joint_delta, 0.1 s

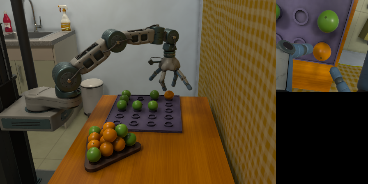R joints 16 -45 52 47 1 81 -26, 670 210 89, 0 0 -100, 58 81 0, 58, tips 0 -38 158, 124 0 138, 0 38 157, -124 0 138. Torso joints 464. Base. Camera 650 -1096 580, -10 92 -37, 99 10 -3

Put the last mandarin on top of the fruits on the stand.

R503497503504498493502500t500500500i499500501m500501500r501500501 B500500500
